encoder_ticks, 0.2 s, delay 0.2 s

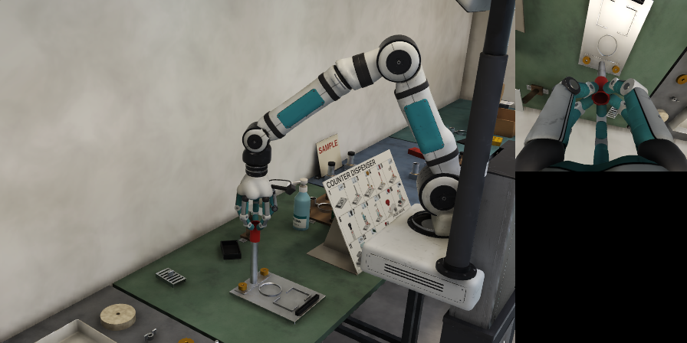R joints -27 18 112 -1 50 -27, 491 213 207, 0 -1 -100, 59 81 -1, 23, tips 0 -20 146, 18 -6 146, 12 15 146, -11 16 147, -19 -6 146. Torso joints 716. Base. Camera -383 1390 943, 55 -75 -37, -80 -60 3
1746,2253,3320,2040,2622,1744,23,0,-20,146,18,-6,146,12,15,146,-11,16,147,-19,-6,146,716,0,0,2048

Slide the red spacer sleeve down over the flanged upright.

1746,2338,3340,2038,2517,1747,8,1,-9,140,8,-2,141,4,6,140,-1,3,138,-6,-4,139,716,0,0,2048
